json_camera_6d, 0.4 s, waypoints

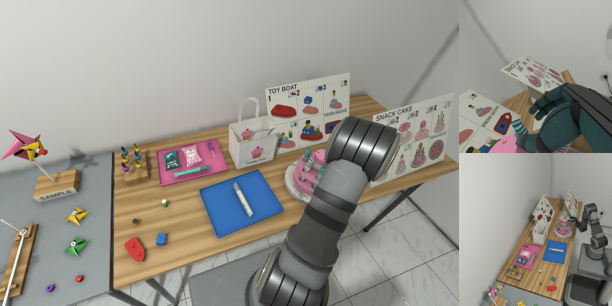R 379 33 759, -7 -58 81, 100 -3 6, 33, tips 13 17 104, 18 62 105, 3 63 106. Base. Camera 773, 0 -66 -75
{"arm": {"position": [0.379, 0.033, 0.759], "rotation": [0.013, -0.815, -0.580, 0.997, -0.030, 0.065], "gripper": 0.033, "thumb": [0.013, 0.017, 0.104], "index": [0.018, 0.062, 0.105], "middle": [0.003, 0.063, 0.106]}, "base": [0.000, 0.000, 0.000]}

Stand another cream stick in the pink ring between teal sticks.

{"arm": {"position": [0.379, 0.047, 0.757], "rotation": [-0.083, -0.795, -0.601, 0.988, -0.146, 0.055], "gripper": 0.034, "thumb": [0.013, 0.016, 0.104], "index": [0.018, 0.063, 0.106], "middle": [0.003, 0.063, 0.105]}, "base": [0.000, 0.000, 0.000]}
